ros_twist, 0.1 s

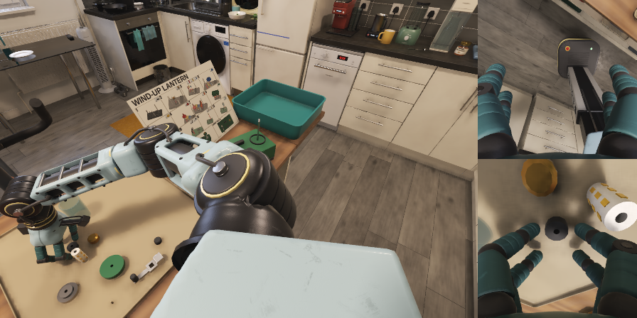R 571 -295 24, 14 5 -99, -35 94 0, 38, tips 19 -27 132, 19 27 131, -19 27 131, -19 -27 131. L 329 227 344, 0 0 -100, 0 -100 0, 112, tips 19 66 131, 19 -66 131, -19 -66 131, -19 66 131. Base. Head -83 44. Camera 64 -82 623, 9 -71 -69, -99 -12 0

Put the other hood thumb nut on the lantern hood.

right_twist: {linear: {x: 0.002, y: -0.003, z: 0.002}, angular: {x: 0.00, y: 0.00, z: 0.00}}
right_gripper: {position: 0.013}
right_thumb: {thumb_x: 0.004, thumb_y: 0.037, thumb_z: 0.004}
right_index: {index_x: 0.000, index_y: -0.034, index_z: 0.000}
right_middle: {middle_x: 0.000, middle_y: -0.034, middle_z: 0.000}
right_ring: {ring_x: 0.000, ring_y: 0.035, ring_z: 0.000}
left_twist: {linear: {x: 0.000, y: 0.000, z: 0.000}, angular: {x: 0.00, y: 0.00, z: 0.00}}
left_gripper: {position: 0.112}
left_thumb: {thumb_x: 0.000, thumb_y: 0.000, thumb_z: 0.000}
left_index: {index_x: 0.000, index_y: 0.000, index_z: 0.000}
left_middle: {middle_x: 0.000, middle_y: 0.000, middle_z: 0.000}
left_ring: {ring_x: 0.000, ring_y: 0.000, ring_z: 0.000}
cmd_vel: {linear: {x: 0.000, y: 0.000}, angular: {z: 0.00}}
head: {pan: 0.00, tilt: 0.00}
